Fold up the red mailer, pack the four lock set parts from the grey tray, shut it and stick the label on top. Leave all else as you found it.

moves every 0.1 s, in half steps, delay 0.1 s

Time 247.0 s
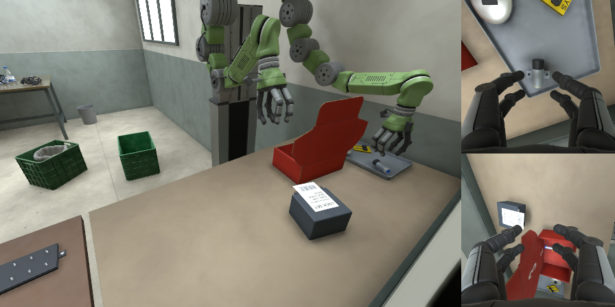C529 R535558410516594469458534584050t519467646i518533646m482533646r482467646e494543483 L655599434500600500599500510044t519530647i518470647m482470647r482530647e608537496

L501542499
L499540501
L499532501
L497530503
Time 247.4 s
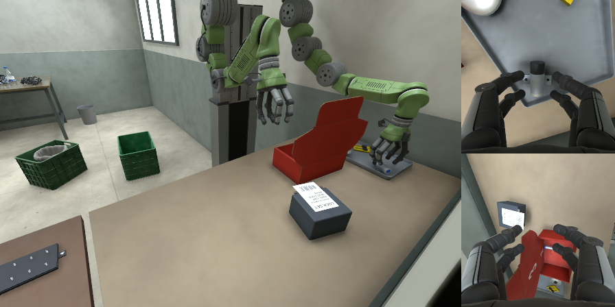C529 R535558409516594469458534584050t519467646i518533646m482533646r482467646e494543484 L656609433500600500599500511044t519530647i518470647m482470647r482530647e609537494

L499524501
L499514501
hold
hold
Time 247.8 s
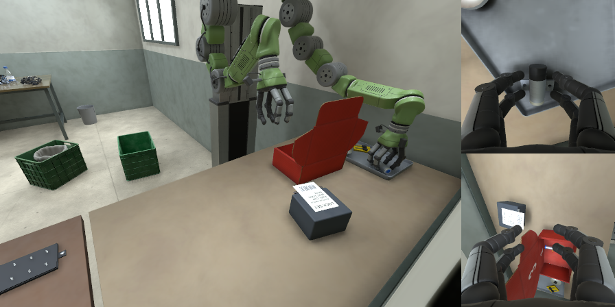C529 R535558410516594469458534584050t519467646i518533646m482533646r482467646e494543484 L655614433500600500599500511044t519530647i518470647m482470647r482530647e610537494

hold
Lt500497500i500503500m500503500r500497500
Lt500492500i500508500m500508500r500492500
Lt500488500i500512500m500512500r500488500
Lt500489500i500512500m500512500r500488500
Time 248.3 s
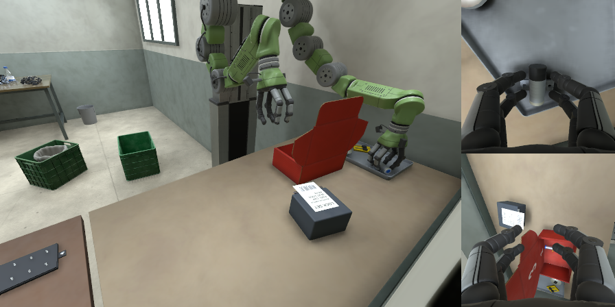C529 R535558410516594469458534584050t519467646i518533646m482533646r482467646e494543484 L655614433500600500599500511035t519525647i518474647m482474647r482526647e610537494

Lt500497499i500505499m500505499r500495499
Lt500492496i500514495m500513495r500487495
Lt500483492i500525488m500525488r500476488
Lt500479490i500530485m500530485r500470485
